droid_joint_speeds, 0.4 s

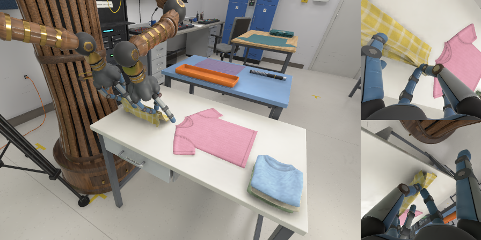R joints 33 61 -128 112 48 -48 -4, 388 78 796, -7 40 -91, -15 90 41, 0, tips 0 -9 179, 124 0 174, 0 10 179, -116 0 177. L joints 32 50 -102 88 42 -102 -17, 578 158 797, -7 41 -91, -15 90 41, 0, tips 0 8 179, 116 0 177, 0 -10 181, -116 0 177. Torso joints 477. Base. Camera 1191 -205 1231, -63 53 -57, 61 79 6

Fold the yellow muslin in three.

[0.17, 0.04, -0.14, -0.08, 0.10, 0.32, -0.24, 1.00, 0.000, 0.000, 0.000, 0.000, 0.000, 0.000, 0.000, 0.000, 0.000, 0.000, 0.000, 0.000, -0.33, -0.02, 0.10, -0.33, 0.00, -0.02, 0.02, 1.00, 0.000, 0.000, 0.000, 0.000, 0.000, 0.000, 0.000, 0.000, 0.000, 0.000, 0.000, 0.000, 0.000, 0.000, 0.000, 0.000]
